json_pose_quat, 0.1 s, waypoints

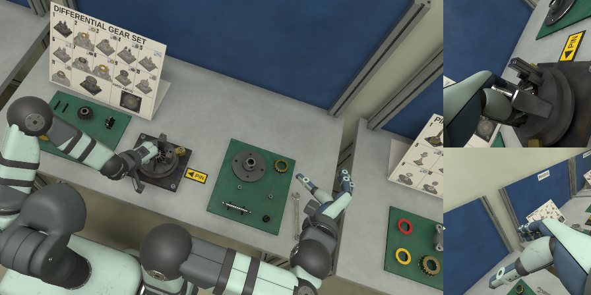R 382 -426 1380, 83 44 -35, 47 -88 0, 81, tips 13 -10 103, 18 89 104, 3 90 105, -11 90 102. L 465 13 936, 25 0 -97, -89 40 -23, 1, tips 10 -31 104, 13 -52 105, 5 -37 58, -8 -34 52. Base. Camera 33 -221 2039, 45 2 -89, 31 -94 13
{"right": {"position": [0.382, -0.426, 1.380], "rotation": [0.139, -0.799, -0.198, -0.551], "gripper": 0.081, "thumb": [0.013, -0.010, 0.103], "index": [0.018, 0.089, 0.104], "middle": [0.003, 0.090, 0.105], "ring": [-0.011, 0.090, 0.102]}, "left": {"position": [0.465, 0.013, 0.936], "rotation": [0.105, -0.545, 0.829, -0.071], "gripper": 0.001, "thumb": [0.010, -0.031, 0.104], "index": [0.013, -0.052, 0.105], "middle": [0.005, -0.037, 0.058], "ring": [-0.008, -0.034, 0.052]}, "base": [0.000, 0.000, 0.000]}

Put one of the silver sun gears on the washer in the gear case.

{"right": {"position": [0.384, -0.427, 1.379]}, "left": {"position": [0.467, 0.013, 0.930], "rotation": [0.105, -0.546, 0.829, -0.067], "gripper": 0.000, "thumb": [0.012, -0.033, 0.103], "index": [0.013, -0.049, 0.105], "ring": [-0.008, -0.034, 0.051]}}
